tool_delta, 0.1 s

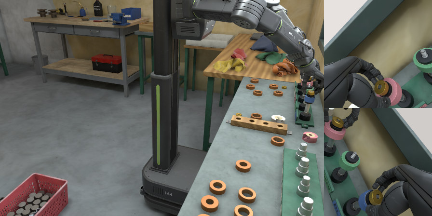R 618 424 1040, -3 100 -1, 100 3 6, 31, tips 12 18 104, 20 61 106, 6 61 106, -8 34 54, -19 34 48. L 698 424 1222, -1 100 0, -92 -1 39, 31, tips 13 -17 105, 21 -61 106, 5 -61 105, -8 -34 55, -18 -33 49. Base. Camera 563, 0 43 90, 100 0 0

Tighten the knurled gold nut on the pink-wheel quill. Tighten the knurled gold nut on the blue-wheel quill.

R497504499497500453499t500500500i500499500m500500500r500500501l500500501 L500499500501500437501t500500500i500500500m500500500r500500499l500500500 B500500500
